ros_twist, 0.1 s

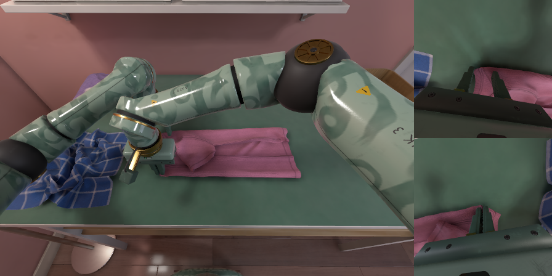R 411 134 16, 1 0 -100, 0 100 0, 3. L 547 150 23, 0 -8 -100, 0 -100 8, 40. Base. Head 0 52. Camera 180 0 456, 62 0 -78, 0 -100 0

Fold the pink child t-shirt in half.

right_twist: {linear: {x: 0.000, y: 0.000, z: 0.000}, angular: {x: 0.00, y: 0.00, z: 0.00}}
right_gripper: {position: 0.006}
left_twist: {linear: {x: 0.000, y: 0.000, z: 0.000}, angular: {x: 0.00, y: 0.00, z: 0.00}}
left_gripper: {position: 0.040}
cmd_vel: {linear: {x: 0.000, y: 0.000}, angular: {z: 0.00}}
head: {pan: 0.00, tilt: 0.00}
